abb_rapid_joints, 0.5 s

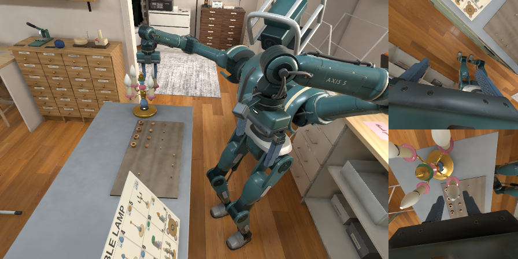R joints 93 67 -72 92 -88 111 138, 449 -402 271, 0 0 -100, -93 37 0, 44. L joints -9 129 29 100 131 -98 26, 370 348 402, 0 0 -100, 0 -100 0, 110. Torso joints 444. Base. Camera 688 653 763, -34 -71 -62, -92 40 5
T_ROB_R: MoveAbsJ [93.0,67.0,-71.9,92.4,-87.7,110.6,137.5], vmax, fine, tool0;
T_ROB_R: g_MoveTo 44.5;
T_ROB_L: MoveAbsJ [-8.5,129.0,28.9,99.9,131.3,-97.5,26.0], vmax, fine, tool0;
T_ROB_L: g_MoveTo 110.0;
Set_torso [444.2];
Set_base [0.0,0.0,0.0];

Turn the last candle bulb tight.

T_ROB_R: MoveAbsJ [113.2,70.1,-84.1,102.1,-75.5,114.9,132.2], vmax, fine, tool0;
T_ROB_R: g_MoveTo 64.5;
T_ROB_L: MoveAbsJ [-8.5,129.1,28.9,99.8,131.4,-97.6,25.9], vmax, fine, tool0;
Set_base [0.0,0.1,0.0];
